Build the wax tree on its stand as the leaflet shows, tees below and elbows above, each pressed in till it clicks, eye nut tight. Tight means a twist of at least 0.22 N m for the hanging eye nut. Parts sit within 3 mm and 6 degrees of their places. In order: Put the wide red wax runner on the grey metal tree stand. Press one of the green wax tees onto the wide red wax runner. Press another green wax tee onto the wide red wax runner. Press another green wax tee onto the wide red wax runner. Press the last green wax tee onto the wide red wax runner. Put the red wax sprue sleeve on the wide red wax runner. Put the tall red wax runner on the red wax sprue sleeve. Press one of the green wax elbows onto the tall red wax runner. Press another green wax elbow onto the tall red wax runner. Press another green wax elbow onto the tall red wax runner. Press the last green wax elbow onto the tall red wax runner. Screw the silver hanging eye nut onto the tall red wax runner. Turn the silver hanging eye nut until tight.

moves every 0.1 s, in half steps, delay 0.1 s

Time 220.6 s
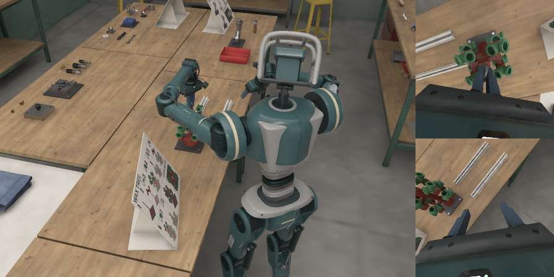C536 R552749682467582547581500558069e643725662 L482761670500600500422500438007e461713598

L498500499500616500500
L498500499500590500500
L500500500500544500500
hold
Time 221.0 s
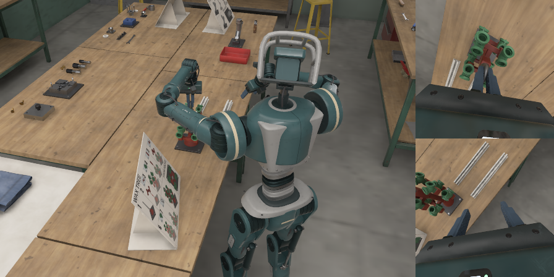C536 R552749682467582547581500558069e643725662 L482761669500600499400500502007e461713598

hold
L500498500500498500540
L499498502500494500500
L499498502500490500500
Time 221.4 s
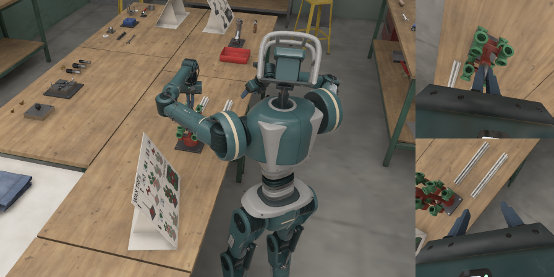C536 R552749682467582547581500558069e643725662 L482761669500600499400500507007e461712598

L499498502500482500500
L499498502500444500500
L500498500500406500500
L500500500500390500500
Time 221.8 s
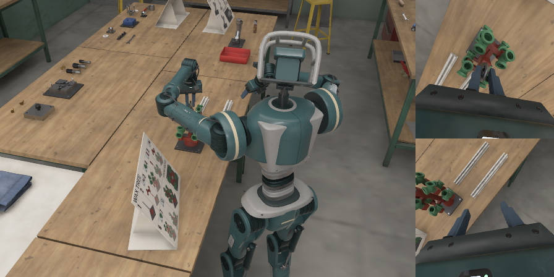C536 R552749682467582547581500558069e643725662 L482760670500600500403500475022e461712598

L498502499500386500500
L500502500500384500500
L500500500500386500500
L500500500500386500500
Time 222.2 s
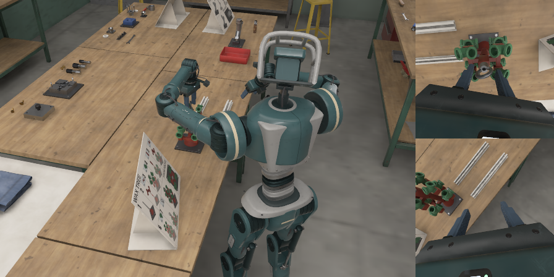C536 R552749682467582547581500558069e643725662 L482761670500600500456500410047e461713598

L500500500500384500500
L500500500500384500500
L500500500500386500500
L501500498500386500500
